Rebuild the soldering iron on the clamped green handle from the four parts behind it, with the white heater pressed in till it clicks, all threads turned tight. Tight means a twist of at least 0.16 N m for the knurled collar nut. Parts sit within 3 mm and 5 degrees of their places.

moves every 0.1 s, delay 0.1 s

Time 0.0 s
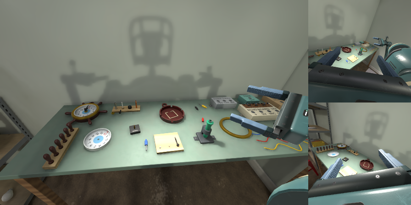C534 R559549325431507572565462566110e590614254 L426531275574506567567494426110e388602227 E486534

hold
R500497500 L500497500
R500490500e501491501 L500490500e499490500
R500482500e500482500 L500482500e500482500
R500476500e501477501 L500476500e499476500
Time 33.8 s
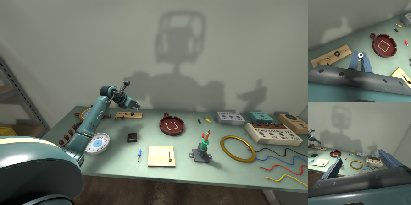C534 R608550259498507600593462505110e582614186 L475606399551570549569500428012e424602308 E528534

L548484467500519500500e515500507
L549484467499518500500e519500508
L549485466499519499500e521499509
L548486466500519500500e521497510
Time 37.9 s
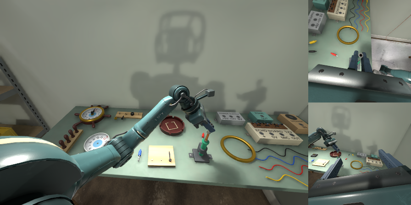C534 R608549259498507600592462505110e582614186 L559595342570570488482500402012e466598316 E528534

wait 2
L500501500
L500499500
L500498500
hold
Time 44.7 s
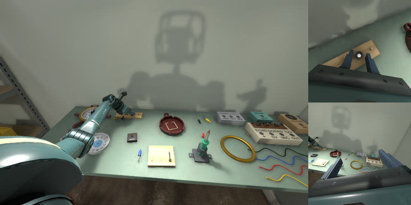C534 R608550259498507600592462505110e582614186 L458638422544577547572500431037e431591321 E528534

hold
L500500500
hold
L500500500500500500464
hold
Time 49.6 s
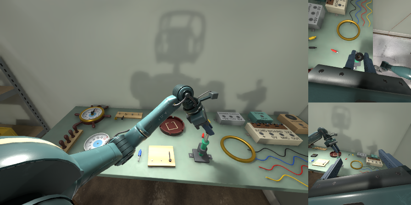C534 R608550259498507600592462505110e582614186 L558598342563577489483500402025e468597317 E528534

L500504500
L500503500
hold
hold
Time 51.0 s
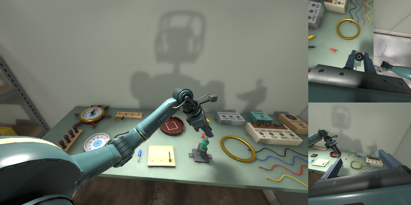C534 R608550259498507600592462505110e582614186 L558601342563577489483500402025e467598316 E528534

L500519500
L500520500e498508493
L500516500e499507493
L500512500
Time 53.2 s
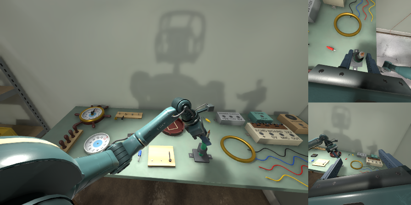C534 R608550259498507600592462505110e582614186 L558612342563577489483500402040e465602313 E528534

L499500500503501517500
L499500500504500519500
L499501500504499519500
L498501501504500519500
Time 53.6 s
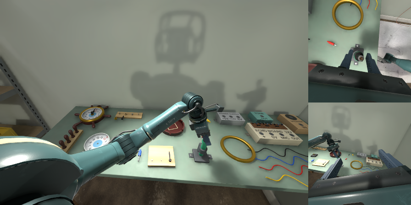C534 R608550259498507600592462505110e582614186 L558612342543590493482501402040e471595317 E528534

L498501501504500518500e519476510
L498501501504500518500e518473511
L497502500503500519500e519472509
L497502500503500519500e521471506
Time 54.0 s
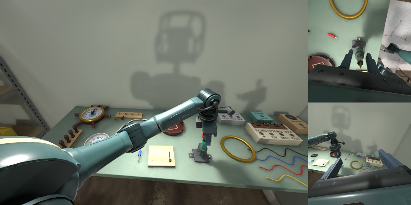C534 R608550259498507600592462505110e582614186 L557613343517599498482501402040e479585321 E528534

L498501501502488514500e515474506
L499500501501466507500e506483505
L499500500500449502500e500492504
L500500500500444500500
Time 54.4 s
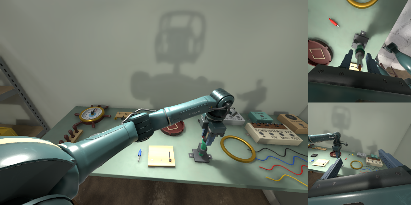C534 R608550259498507600592462505110e582614186 L556613343500600500524500403040e485575324 E528534

L501500500500443500500e499499500
L501501499500443500500
L500500500501443500500e499499501
L500500500500443500500
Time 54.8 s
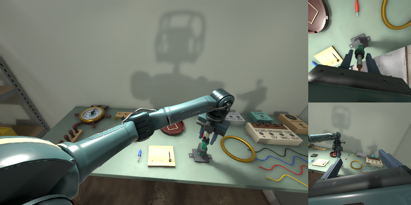C534 R608550259498507600592462505110e582614186 L556613342500600500588500452040e485575324 E528534

L500499501500443500500e499500500
L500501500500443500500e499499501
L500500500501456500500
L500500500500478500500
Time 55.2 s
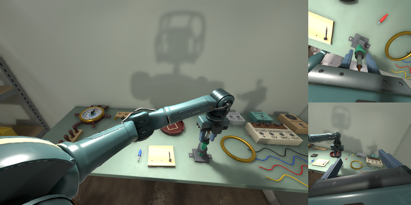C534 R608549259498507600592462505110e582614186 L556613343500600501597500526040e485574324 E528534

L500500499500494500500
L500500500500499500500
hold
hold
L500499500500503500460
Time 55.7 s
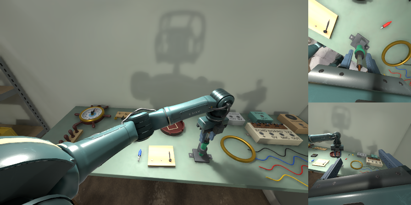C534 R608549259498507600592462505110e582614186 L556613343500600501595500532040e485575324 E528534

L500499500500509500500
L500500500500526500500
L500500500500542500500
L500500500500551500500
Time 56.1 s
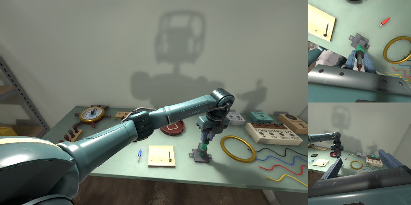C534 R608549259498507600592462505110e582614186 L556613343500600501599500515025e485574325 E528534

L500501500500553500500
L499501500500554500500
L499501500500553500500
L499501500500553500500
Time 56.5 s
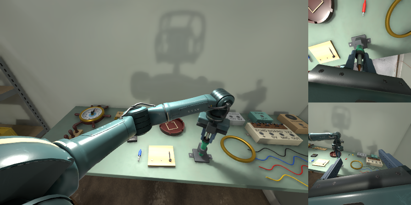C534 R608549259498507600592462505110e582614186 L556613343500600501582500443025e484570327 E528534

L499501500500553500500
L499501500500553501500
L499501500500553501500e500496501
L499501500500553500500
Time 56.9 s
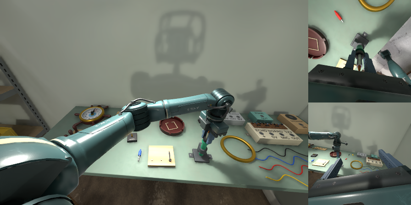C534 R608549259498507600592462505110e582614186 L556613343500600501510501400025e483566328 E528534

L499501500500553500500
L499501500500553501500
L499501500500553501500
L499501501500553500500
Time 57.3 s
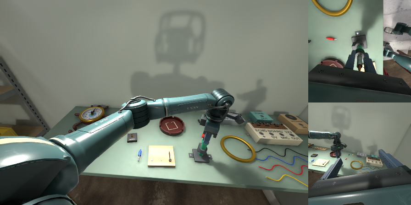C534 R608550259498507600592462505110e582614186 L556613343501600501437501422025e482564329 E528534

L499501501500553500500
L499501501500553501500
L499501501500553501500
L499501501500553500500e500498501
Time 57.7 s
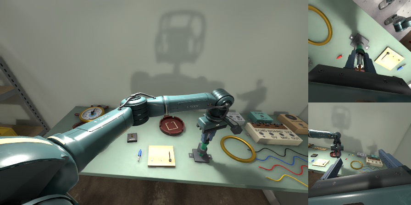C533 R608550259498506600592462505110e582614186 L556613343501600500401501487025e482562330 E528534

L499501501500553500500
L499501501500553501500
L499501501500554500500
L500501501500553500500
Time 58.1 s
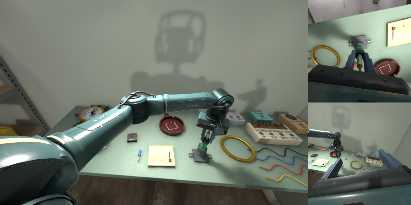C533 R608550259498507600592462505110e582614186 L556613343500600500415500552025e482561330 E528534

L500501501500549501500
L500501501500532500500
L500501501500513500500
hold
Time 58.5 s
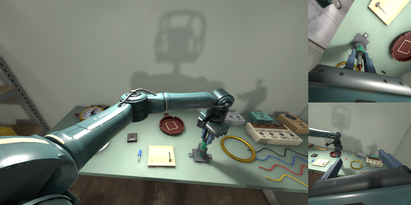C533 R608550259498506600592462505110e582614186 L556613343501600500465500594025e482559331 E528534

hold
L500501500500478500500
L500501500500457500500e500506499
L500501501500447500500
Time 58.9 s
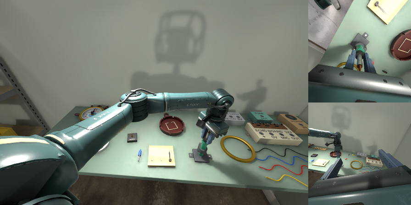C533 R608550259498506600592462505110e582614186 L556613343500600500456500590025e482559331 E528534

L500501501500446500500
L500501501500445500500
L500501501500446500500
L500501501500446501500
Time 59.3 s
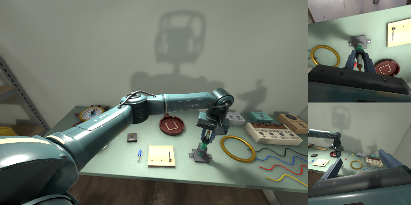C533 R608549259498506600592462505110e582614186 L556613343501600500403501525025e482561330 E528534

L499501501500446501500e501509497
L499501501501446500500
L499501501501446500500
L499501501500446501500
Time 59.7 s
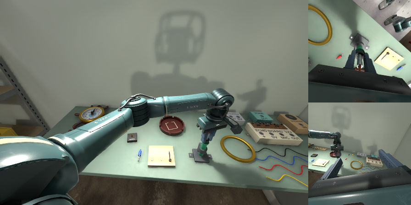C534 R608549259498506600592462505110e582614186 L556613343501600501413501451025e482564329 E528534

L499501501500446501500
L499501501500446500500
L499501501500445500500
L499501500500445501500
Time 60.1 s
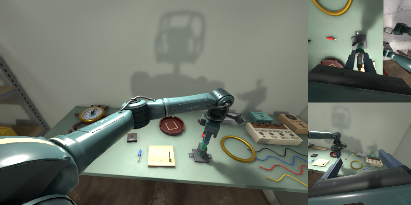C533 R608550259498507600592462505110e582614186 L556613343501600500463501407025e482565329 E528534

L499501500500446501500
L499501500500446500500e502508497
L499501500500446500500
L499501500500446501500
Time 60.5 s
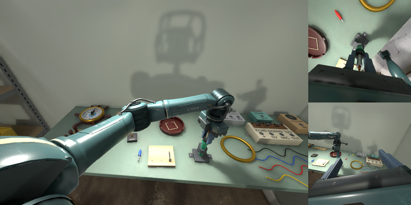C534 R608550259498507600592462505110e582614186 L556613343501600500539500408025e483568328 E528534

L499501500500446501500
L499501500500446500500e503511495
L499501500500446500500
L499501500500446501500
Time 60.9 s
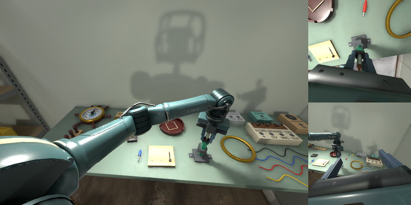C534 R608550259498507600593462505110e582614186 L556613343501600501592500461025e484571326 E528534

L500501500500446500500
L500501500500446500500
L500501500500450500500
L500501500500468500500
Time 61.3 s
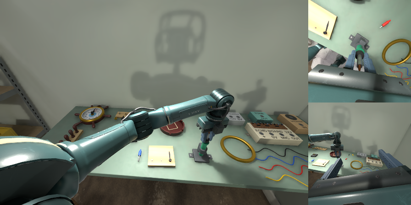C534 R608550259498507600592462505110e582614186 L556613343500600501589499546025e485575324 E528534

hold
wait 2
L500500500
L500498500
hold
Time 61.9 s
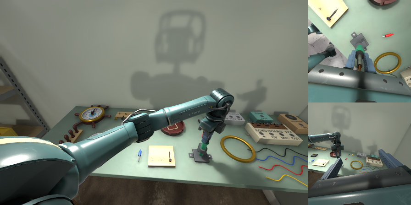C534 R608550259498507600592462505110e582614186 L556613343500600501578499562025e485575324 E528534

L500498500500500500500
hold
hold
L501500499
L502500499
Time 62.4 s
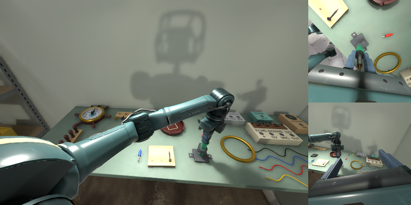C534 R608550259498507600592462505110e582614186 L556612343500600501578499562025e485575324 E528534

hold
hold
L501501500
L500503500500504500500
L499503500500523500500
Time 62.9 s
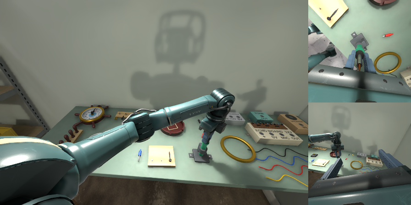C534 R608550259498507600592462505110e582614186 L556613343500600501579500562025e486575324 E528534

L499501500500544500500
L500501500500555500500
L500501500499556500500
L500501500499557500500
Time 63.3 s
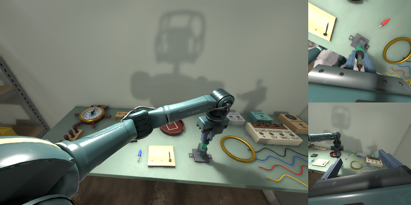C534 R608550259498507600592462505110e582614186 L556613343500600501599499514025e484573325 E528534

L500501500500558500500
L500501500500557500500
L499501500500557501500
L499501500500557501500
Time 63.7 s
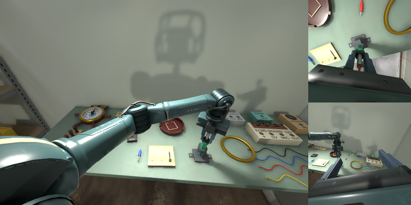C534 R608550259498507600592462505110e582614186 L556613343501600501578500437025e483569327 E528534

L499502500500557500500
L499502500500557500500
L499502500500557501500e500497501
L499502500500557501500
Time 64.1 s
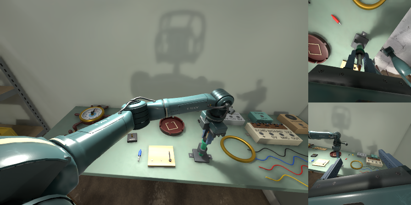C534 R608550259498507600592462505110e582614186 L556613343501600501496501400025e482565329 E528534

L499502500500557501500
L499502500500557501500
L499502500500558501500
L499502500500557501500
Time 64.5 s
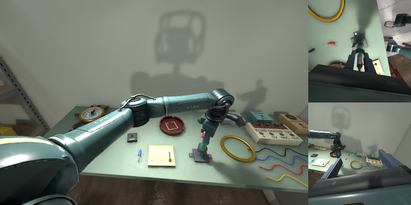C534 R608549259498507600592462505110e582614186 L556613343501600501423501436025e482563330 E528534

L499502500500557501500
L499502500500557501500
L499502500500557501500
L499502500500557501500
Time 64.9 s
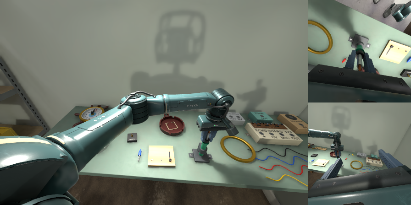C534 R608549259498507600592462505110e582614186 L556613343501600501401501513025e482560331 E528534

L499502500500557501500e501501499
L499502500500558501500
L499502500500554501500
L500502500500534501500
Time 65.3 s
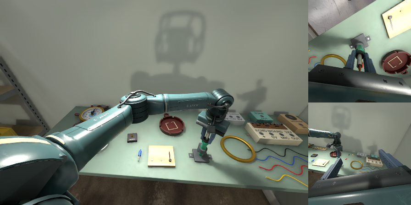C534 R608550259498506600592462505110e582614186 L556613343501600500434500576025e482560331 E528534

L500502500500513500500
hold
hold
L499502500500477501500
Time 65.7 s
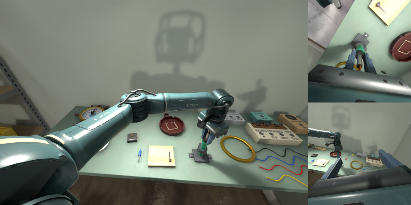C534 R608550259498507600592462505110e582614186 L556613343501600500460500592025e482559331 E528534

L500502500500454501500
L500502500500443500500
L500502500501442500500
L499502500500442501500
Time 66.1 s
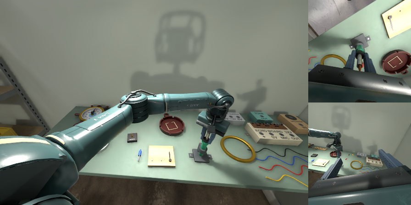C533 R608550259498507600592462505110e582614186 L556613343501600500420500561025e482560331 E528534

L499502500500442501500
L499502500500441501500
L499502500500441501500
L499502500500442501500e501510497
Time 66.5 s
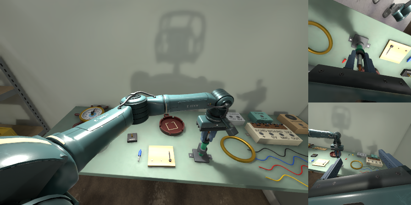C534 R608550259498507600592462505110e582614186 L556613343501600500404501472025e482562330 E528534

L499502500500442501500
L499502500500441501500
L499502500500441501500
L499502500500442501500
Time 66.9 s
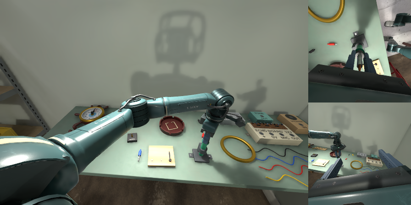C534 R608550259498507600592462505110e582614186 L556613343501600501455501411025e482565329 E528534

L499502500500442501500
L499502500500441500500
L499502500500441500500
L499502500500441500500e502510496
